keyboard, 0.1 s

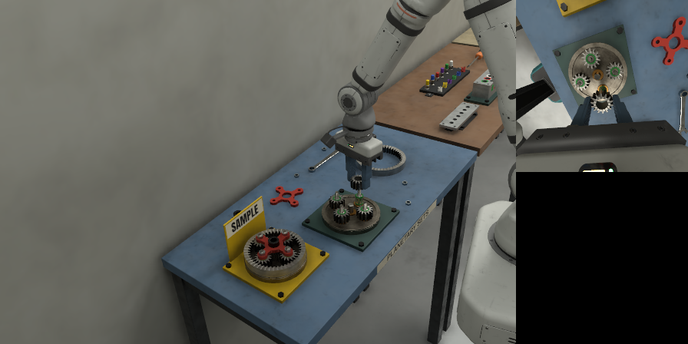R 172 714 1029, 1 100 -1, -59 1 81, 38. Base. Camera 814, -6 54 84, 99 11 0

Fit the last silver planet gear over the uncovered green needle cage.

> x4
